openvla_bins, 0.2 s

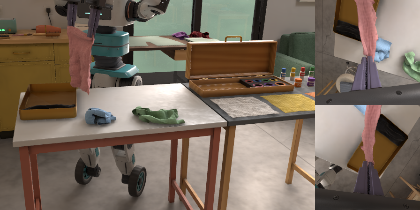R -401 -356 1675, -14 96 26, -78 5 -62, 2. L -279 -295 1523, -22 95 20, 77 4 64, 2. Base. Camera 618, 3 -94 -35

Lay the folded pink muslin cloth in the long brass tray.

128 128 128 128 128 128 0 128 128 128 128 128 128 8 127 128 123
